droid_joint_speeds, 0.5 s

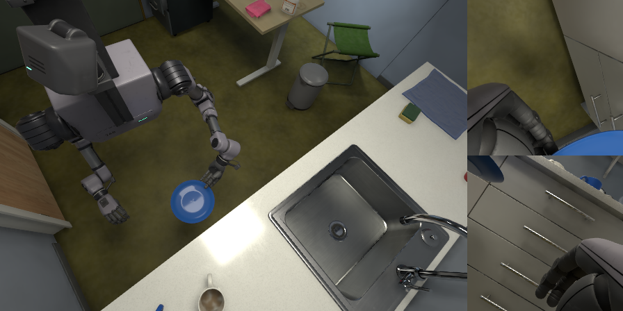R joints -48 1 97 -22 29 24, 228 -229 579, 60 19 -77, 78 7 62, 31, tips 15 24 124, 23 70 125, 5 70 125, -13 70 122, -33 71 109. L joints -21 26 129 65 -76 125, 348 169 718, 31 -95 -8, 3 -7 100, 0, tips 16 -39 123, 21 -52 124, 5 -52 124, -11 -48 121, -29 -51 109. Torso joints 301. Base. Camera 632 29 1791, -30 29 -91, 54 84 9

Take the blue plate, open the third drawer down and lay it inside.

[0.55, -0.07, -0.26, -0.37, -0.25, 0.32, 0.67, 0.000, 0.000, 0.000, 0.000, 0.000, 0.000, 0.000, 0.000, 0.000, 0.000, 0.000, 0.000, 0.000, 0.000, 0.000, 0.00, 0.00, 0.00, 0.00, 0.00, 0.00, 1.00, 0.000, 0.000, 0.000, 0.000, 0.000, 0.000, 0.000, 0.000, 0.000, 0.000, 0.000, 0.000, 0.000, 0.000, 0.000, 0.000, 0.000, 0.000, 0.000]
